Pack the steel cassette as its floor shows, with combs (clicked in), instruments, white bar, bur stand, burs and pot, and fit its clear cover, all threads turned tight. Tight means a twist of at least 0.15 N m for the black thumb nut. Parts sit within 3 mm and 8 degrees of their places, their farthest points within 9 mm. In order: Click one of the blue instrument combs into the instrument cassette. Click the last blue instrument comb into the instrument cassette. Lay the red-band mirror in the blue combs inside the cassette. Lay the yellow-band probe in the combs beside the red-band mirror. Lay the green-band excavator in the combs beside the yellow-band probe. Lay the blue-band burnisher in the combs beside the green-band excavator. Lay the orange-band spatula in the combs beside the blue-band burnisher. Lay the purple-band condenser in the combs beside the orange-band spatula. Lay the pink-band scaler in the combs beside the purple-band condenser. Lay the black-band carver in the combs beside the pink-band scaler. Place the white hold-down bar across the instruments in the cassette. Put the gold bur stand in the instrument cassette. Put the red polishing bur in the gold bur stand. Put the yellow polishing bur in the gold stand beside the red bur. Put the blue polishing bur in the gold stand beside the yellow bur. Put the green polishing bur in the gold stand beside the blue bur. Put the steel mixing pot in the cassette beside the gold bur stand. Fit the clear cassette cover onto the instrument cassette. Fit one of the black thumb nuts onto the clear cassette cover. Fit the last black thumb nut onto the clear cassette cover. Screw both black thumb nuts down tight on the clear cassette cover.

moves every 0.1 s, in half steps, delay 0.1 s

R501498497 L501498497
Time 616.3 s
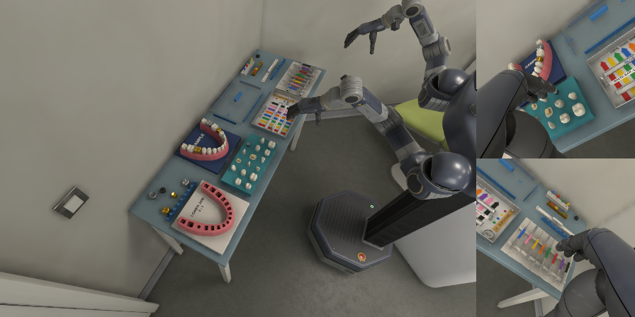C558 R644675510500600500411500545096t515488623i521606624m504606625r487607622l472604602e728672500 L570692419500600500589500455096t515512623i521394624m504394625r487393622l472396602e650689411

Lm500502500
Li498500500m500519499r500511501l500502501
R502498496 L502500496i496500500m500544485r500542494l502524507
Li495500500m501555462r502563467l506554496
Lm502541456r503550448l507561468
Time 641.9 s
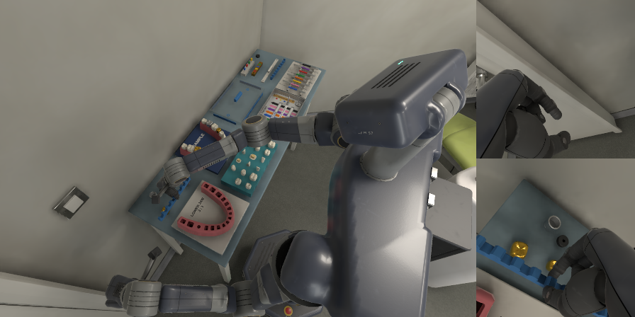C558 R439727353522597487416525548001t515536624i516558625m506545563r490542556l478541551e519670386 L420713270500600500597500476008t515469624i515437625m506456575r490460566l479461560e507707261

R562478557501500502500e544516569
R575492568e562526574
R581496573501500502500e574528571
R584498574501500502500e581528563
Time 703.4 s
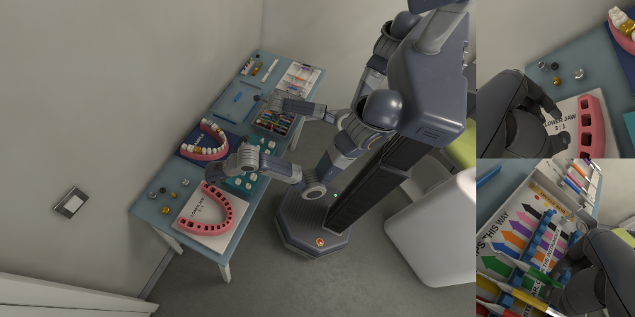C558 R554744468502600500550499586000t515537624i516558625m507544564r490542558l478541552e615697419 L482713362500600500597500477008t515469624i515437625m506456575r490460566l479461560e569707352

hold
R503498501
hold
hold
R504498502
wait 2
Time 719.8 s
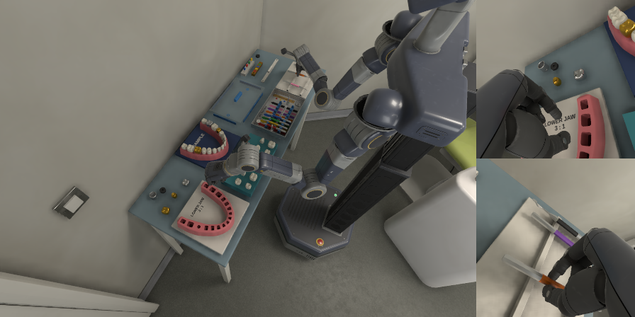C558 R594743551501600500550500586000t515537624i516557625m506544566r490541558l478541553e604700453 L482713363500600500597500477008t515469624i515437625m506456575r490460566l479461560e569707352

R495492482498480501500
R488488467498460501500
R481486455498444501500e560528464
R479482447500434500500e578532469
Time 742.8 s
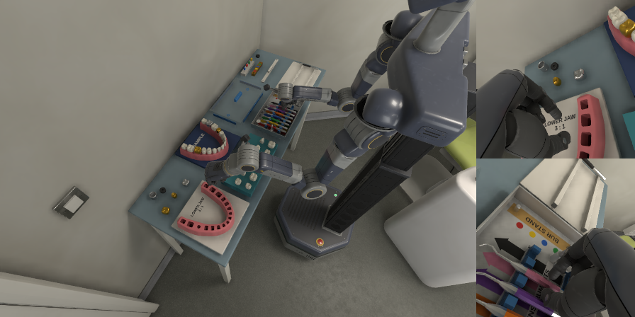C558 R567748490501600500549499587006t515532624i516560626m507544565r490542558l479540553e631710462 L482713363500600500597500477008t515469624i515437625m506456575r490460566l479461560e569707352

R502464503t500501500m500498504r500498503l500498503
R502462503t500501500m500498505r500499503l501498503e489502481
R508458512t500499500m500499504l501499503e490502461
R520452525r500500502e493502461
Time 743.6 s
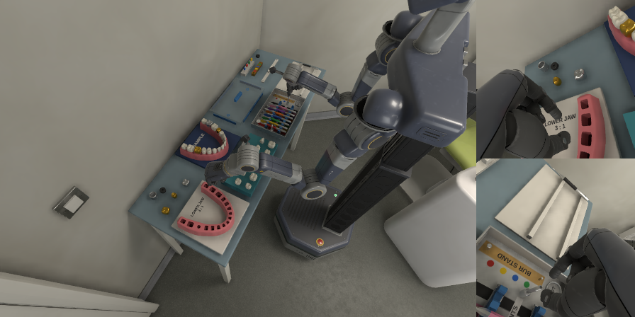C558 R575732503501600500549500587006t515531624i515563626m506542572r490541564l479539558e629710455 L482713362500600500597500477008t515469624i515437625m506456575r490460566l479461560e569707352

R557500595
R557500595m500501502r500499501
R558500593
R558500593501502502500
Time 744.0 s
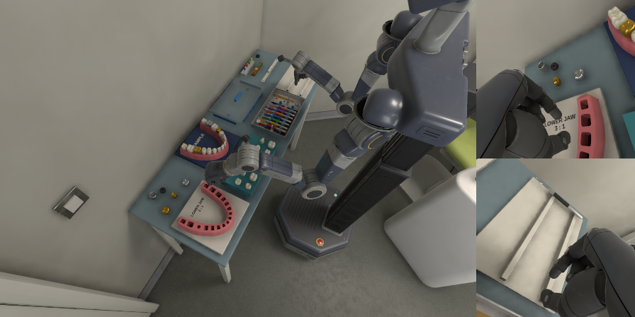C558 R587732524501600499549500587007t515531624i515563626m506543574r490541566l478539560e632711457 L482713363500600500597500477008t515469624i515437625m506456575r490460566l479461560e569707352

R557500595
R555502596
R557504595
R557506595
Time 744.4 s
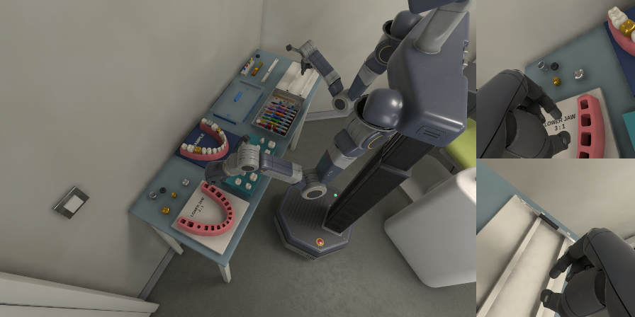C558 R599733545501600499549501587007t515531624i515563626m506544575r490540566l478539560e629710461 L482713363500600500597500477008t515469624i515437625m506456575r490460566l479461560e569707352

R555510593
R554514594
R549518587
R542522573
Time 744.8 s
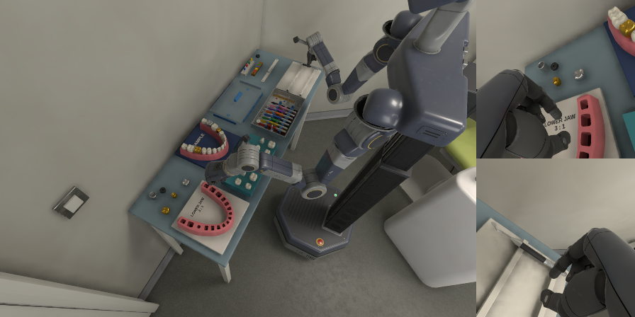C558 R612735566501600499549500587007t515531624i515563626m506544575r490540566l479539560e624707470 L482713363500600500597500477008t515469624i515437625m506456575r490460566l479461560e569707352

R530522552
R518516531
R509510513
R502504503
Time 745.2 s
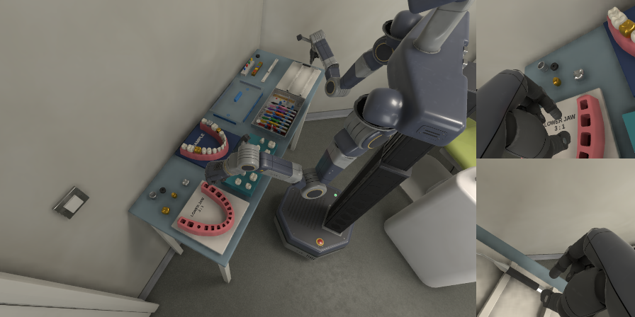C558 R618739576500600499549500587007t515531624i515563626m506544575r490540566l479539560e622704477 L482713363500600500597500477008t515469624i515437625m506456575r490460566l479461560e569707352

hold
hold
hold
R503516498
R505532497501500502500
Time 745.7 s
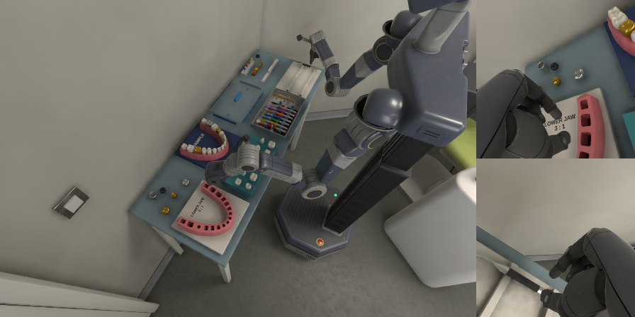C558 R617740576500600500550500587007t515531624i515563626m506544575r490540566l479539560e622704478 L482713363500600500597500477008t515469624i515437625m506456575r490460566l479461560e569707352

R508540497
R506538498t500504500i501495500
R503524498t500504499i501495499m500500499
R502510499t500508498i501491497m500500497r500500497l501501498
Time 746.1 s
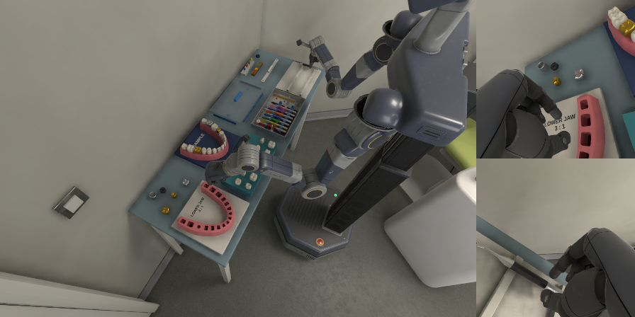C558 R618748576500600500550500587006t515532624i515562626m506544575r490540566l479539560e624705476 L482713363500600500597500477008t515469624i515437625m506456575r490460566l479461560e569707352

Rt500501500i500498500m499500500r500500501l501500500
Rt500504499i500495499m500500499r500500499l500500499
Rt501505498i501494498m500500497r500501497l500500498
R502498499t501506498i501493498r500500497
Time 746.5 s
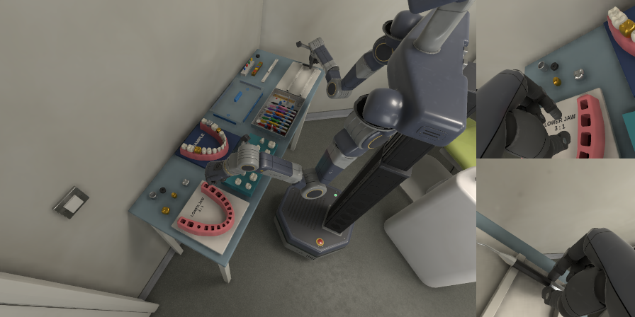C558 R618749576500600500550500587001t515535624i516557625m506544573r490540565l479539559e624705476 L482713363500600500597500477008t515469624i515437625m506456575r490460566l479461560e569707352

R502488499m500500497r500500497l501501497
R501476497m500500497r500500497
R501468497m500500497l501501498
R502470499t500506499m500500497r500501497l500500498
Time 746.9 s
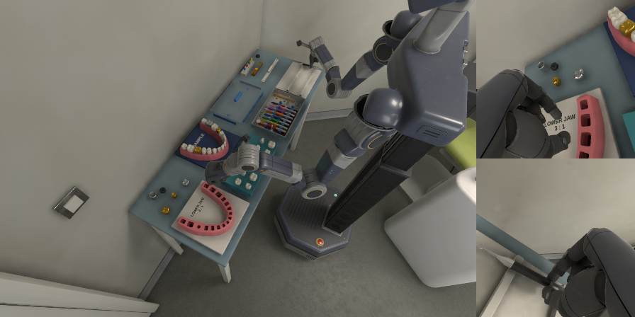C558 R618747576500600500550500587000t515535624i516556625m506544569r490540561l479540556e624705476 L482713363500600500597500477008t515469624i515437625m506456575r490460566l479461560e569707352

R502482499
Rm500500497l500501498
R502498499t501505498i501495498r500501499
Rt501504499i501497499m500500499l500501500
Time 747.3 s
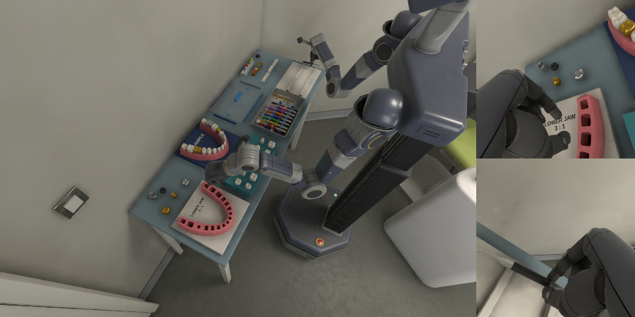C558 R618743576500600500549500587000t515535624i516556625m506544566r490541558l479540553e623705476 L482713363500600500597500477008t515469624i515437625m506456575r490460566l479461560e569707352

R501496497t500502499i500498499m500500502r500500501l500500501
R495494489t500504499i500497499m500500503r500500502l500499502
R488490475t501506498i501494498m500500501l500499501
R476484451500502500500r499500500l500500499
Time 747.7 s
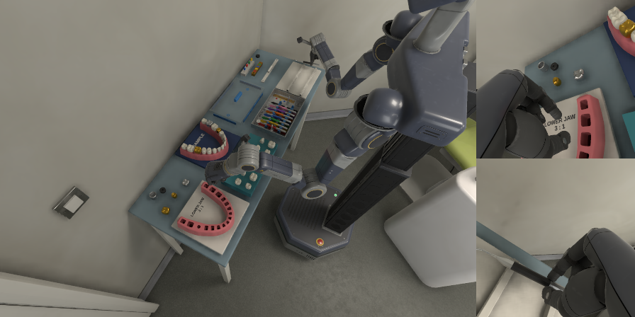C558 R618743575500600500550500587000t515535624i516556625m506544567r490542559l478541554e623705476 L482713363500600500597500477008t515469624i515437625m506456575r490460566l479461560e569707352

R465478430m500500498r499500498
R456476414
R452476407501502502500r500501499
R451480403r500501499
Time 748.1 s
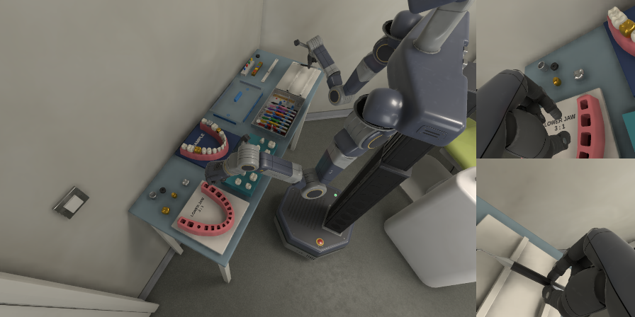C558 R610738561500600501550499586000t515536624i516556625m507544566r490542558l478541553e626708467 L482713363500600500597500477008t515469624i515437625m506456575r490460566l479461560e569707352

R450484401
R448488402498502501500
R449492404
R449492404498502501500
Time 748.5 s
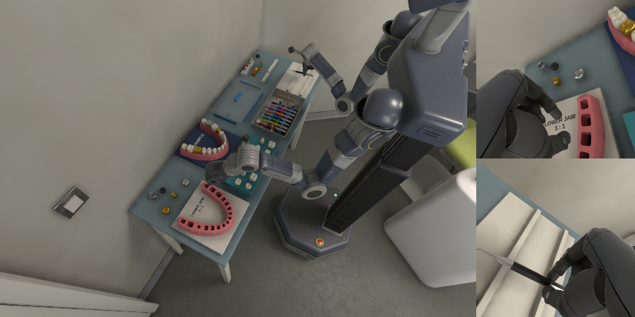C558 R599735540499600502552499586000t515536624i517556625m507544565r490542558l478541553e632711458 L482713363500600500597500477008t515469624i515437625m506456575r490460566l479461560e569707352

R448492402
R450494401500502500500
R448494402
R448494402498502501500
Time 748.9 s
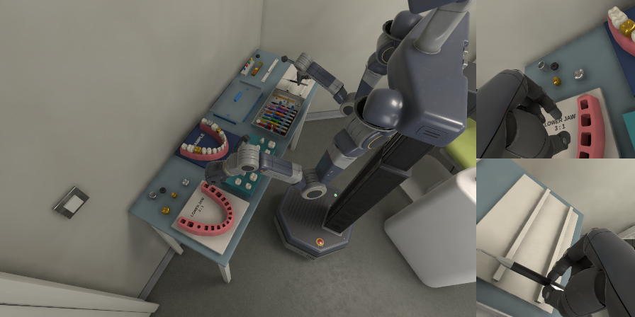C558 R588733519499600502553499585000t515536624i517556625m507544565r490542558l478541553e636711455 L482713363500600500597500477008t515469624i515437625m506456575r490460566l479461560e569707352

R451498405498502501500
R458510420498502501500
R467524438
R481540462
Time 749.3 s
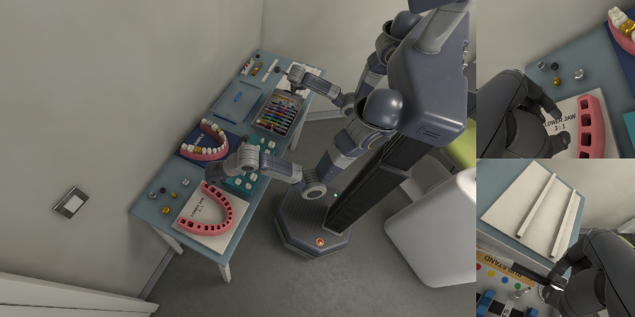C558 R577733499498600503554499584000t515536624i517556625m507544565r490542558l478541553e634711454 L482713362500600500597500477008t515469624i515437625m506456575r490460566l479461560e569707352

R493548483
R498540494
R502526499501500502500
R503514501
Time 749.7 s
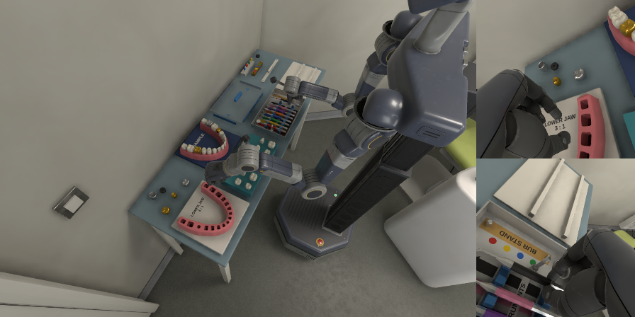C558 R574742493498600502554499584000t515536624i517556625m507544565r490542558l478541553e635711454 L482713362500600500597500477008t515469624i515437625m506456575r490460566l479461560e569707352

hold
hold
hold
hold
R503506501
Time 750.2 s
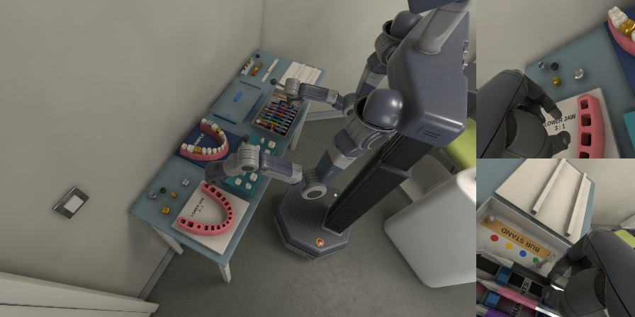C558 R574744493498600503554499584000t515536624i517556625m507544565r490542558l478541553e635711454 L482713362500600500597500477008t515469624i515437625m506456575r490460566l479461560e569707352

R503514501
R503520501
R503522501t501504499i500495498m500500499
R503516501t500501500i500498500m500500499
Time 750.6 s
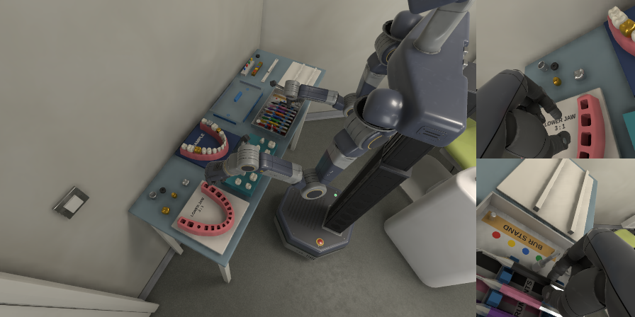C558 R574748493498600503554499584000t515535624i516556625m507544565r490542558l478541553e636711454 L482713362500600500597500477008t515469624i515437625m506456575r490460566l479461560e569707352

R503506501t500499500i500501500m500500501
R503502501t500498500i500502500m500500501
R504500502i500502500
Ri500502500
